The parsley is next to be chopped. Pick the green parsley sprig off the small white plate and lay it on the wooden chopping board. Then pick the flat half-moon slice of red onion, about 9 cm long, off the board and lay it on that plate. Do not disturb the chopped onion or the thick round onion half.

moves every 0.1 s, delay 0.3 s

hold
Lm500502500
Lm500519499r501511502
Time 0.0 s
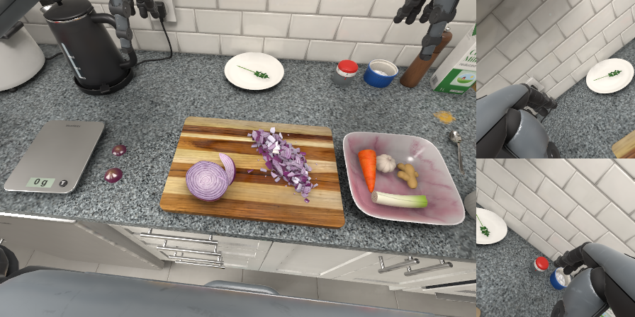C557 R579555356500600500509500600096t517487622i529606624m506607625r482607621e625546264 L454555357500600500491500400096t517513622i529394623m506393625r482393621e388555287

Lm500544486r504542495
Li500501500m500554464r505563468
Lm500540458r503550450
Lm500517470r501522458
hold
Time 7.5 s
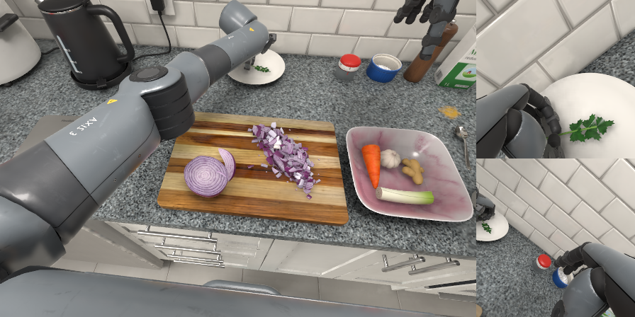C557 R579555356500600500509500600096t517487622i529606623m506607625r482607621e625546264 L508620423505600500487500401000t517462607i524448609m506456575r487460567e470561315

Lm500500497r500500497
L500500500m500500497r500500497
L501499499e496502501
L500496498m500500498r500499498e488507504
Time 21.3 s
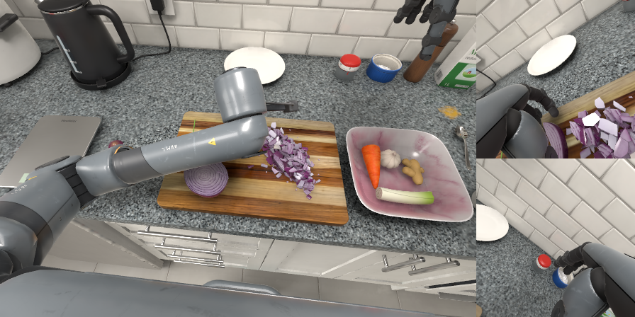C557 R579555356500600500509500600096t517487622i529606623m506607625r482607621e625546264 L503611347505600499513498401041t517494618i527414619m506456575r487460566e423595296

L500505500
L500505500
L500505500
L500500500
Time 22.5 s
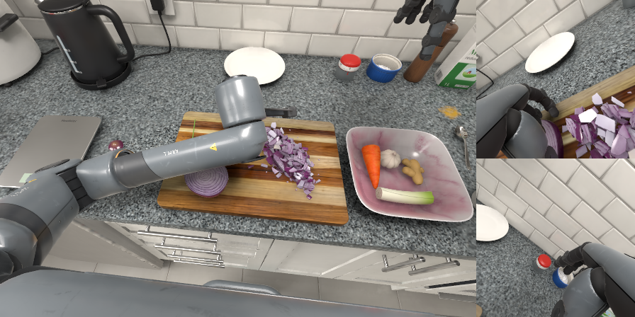C557 R579555356500600500509500600096t517487622i529606623m506607625r482607621e625546264 L504614347505600499513498401041t517493618i527414620m506456575r487460566e422595296

L488499502500498500500
L484499503500497500500
L482500503500497500500
L481500503500497500500
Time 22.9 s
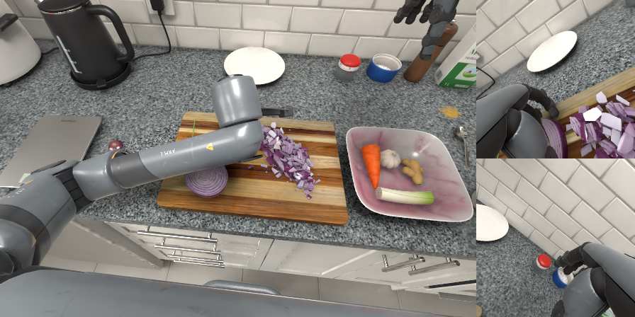C557 R579555355500600500509500600096t517487622i529606624m506607625r482607621e624546264 L501613347505600499514498401041t517493618i527414620m506456575r487460566e421595295

L482500503500497500500
L484500503500497500500
L489498502500498500500
L493496501
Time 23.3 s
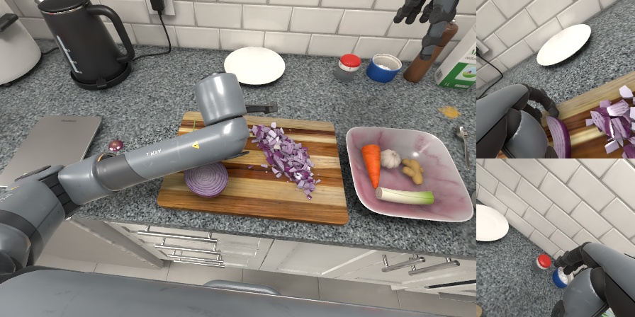C557 R579555356500600500509500600096t517487622i529606623m506607625r482607621e625546264 L492613348506600499519498402041t517493618i527414620m506456575r487460566e415595291

L497492500500499500500
L500489500500500500500
L501491500500505500500
L501496500499510501500
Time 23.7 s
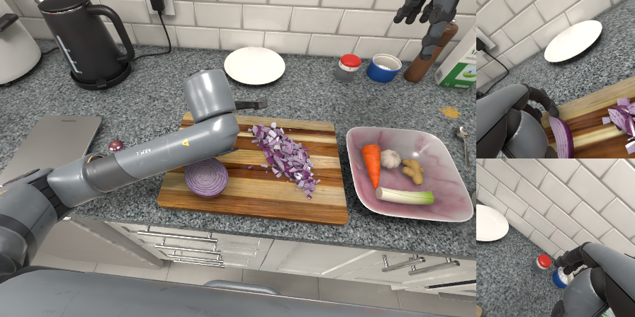C557 R579555356500600500509500600096t517487622i529606623m506607625r482607621e625546264 L489612349506600499521498402041t517493618i527414620m506456575r487460566e413595290

L500498500499514500500e488492498
L500498500500517499500
L499498500500518500500
L499498500499518500500
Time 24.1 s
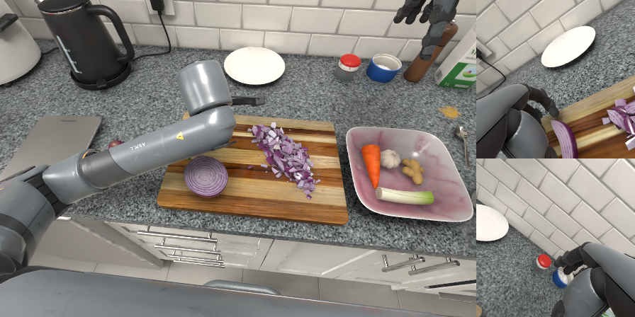C557 R579555355500600500509500600096t517487622i529606623m506607625r482607621e624546264 L489609349505600498511497401041t517493618i527414620m506456575r487460566e412594291

L500498500499519500500
L500498500499519499500
L499498501499518499500
L499497501499518500500
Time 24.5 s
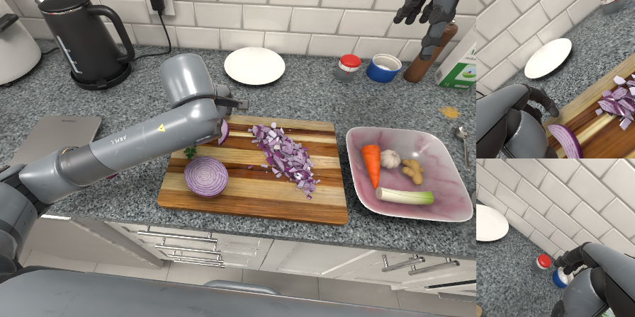C557 R579555356500600500509500600096t517487622i529606623m506607625r482607621e625546264 L489609349505600496483497401041t517493618i527414620m506456575r487460566e406591289

L500497501499518500500
L500497501500519499500
L500498501500519499500
L500498501499518500500
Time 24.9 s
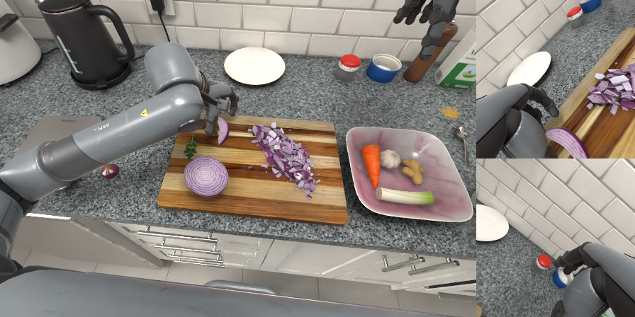C557 R579555356500600500509500600096t517487622i529606624m506607625r482607621e625546264 L489607349503600494456496410041t517493618i527414620m506456575r487460566e402587287

L500497502499518500500
L500498502499518499500
L499499502499519499500
L499498502499519500500
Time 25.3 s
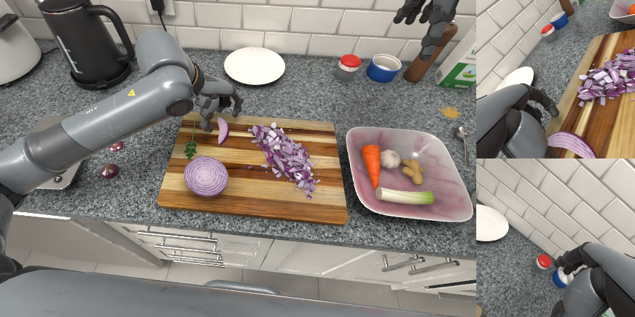C557 R579555356500600500509500600096t517487622i529606623m506607625r482607621e625546264 L489606350502600492432496426041t517493618i527414620m506456575r487460566e399584288

L499499502499518500500
L500500502500518500500
L500500501500518500500
L500499501499518500500
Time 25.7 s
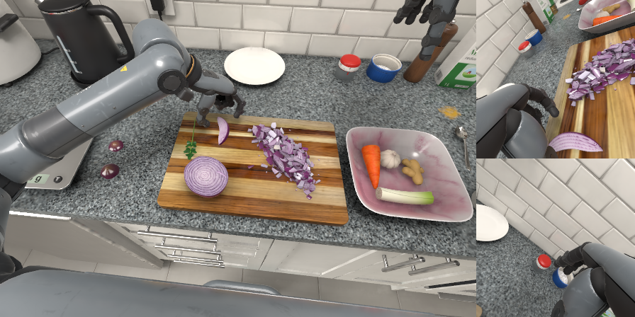C557 R579555356500600500509500600096t517487622i529606623m506607625r482607621e625546264 L489606350500600491414495449041t517493618i527414620m506456575r487460566e399581290

L500499501499515500500
L500500501500510500500
L500500500500505500500
hold
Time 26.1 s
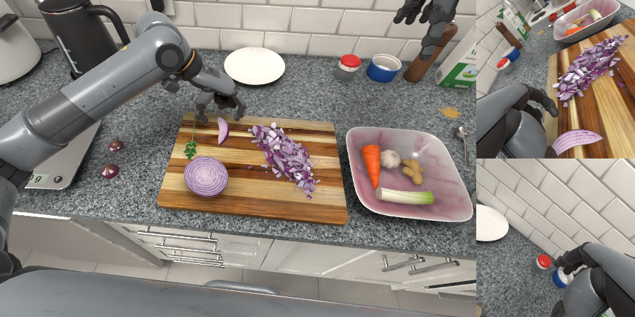C557 R579555355500600500509500600096t517487622i529606623m506607625r482607621e625546264 L489606351497600491403495476041t517493618i527414620m506456575r487460566e402579294

hold
L500500500500500500500
Lt500498496i500502496
L502504499500502500500t500492490i500508489
L504508498500503500500t500491493i499508494
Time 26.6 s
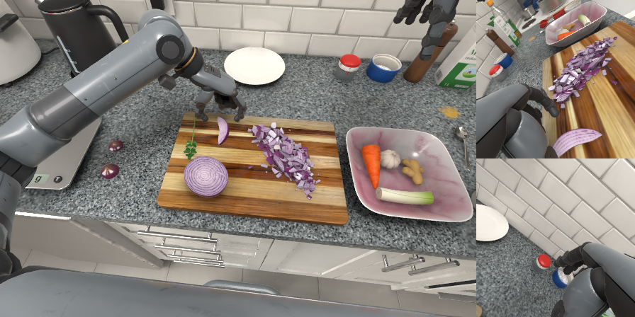C557 R579555356500600500509500600096t517487622i529606623m506607625r482607621e625546264 L489606351497600491402495481041t517493618i527414620m506456575r487460566e403579295

L505512497500505500500t500494499i500505499m500500498r500500499
L504515498500506500500t500500498i500500497m500500499r500500501
L502516499499505499500t500499497i500501497r500500501
L500515499499503499500i500501497m500500501
